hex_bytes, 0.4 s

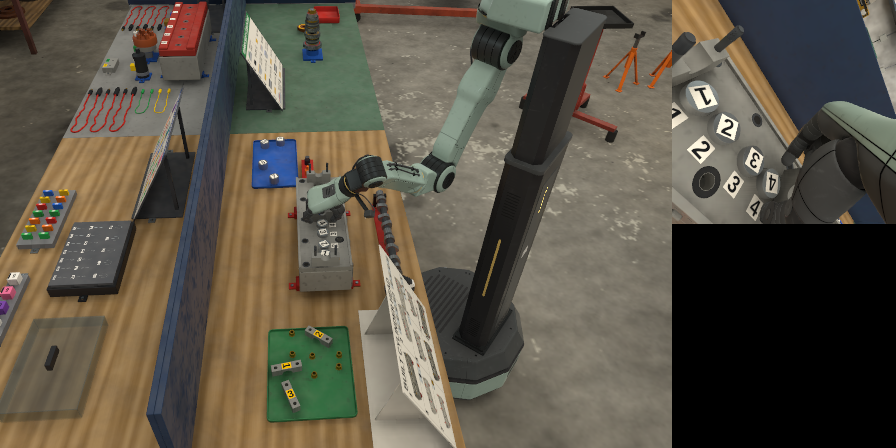R -21 1094 1228, -5 92 39, -99 0 -13, 32, tips 20 21 149, 19 92 150, 8 53 87, -14 50 77. Base. Camera 1247, 1 67 74, 100 -2 0

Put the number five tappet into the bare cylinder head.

5E085345A82E82B864B248008008007FD8067F280080080080181980D800800800
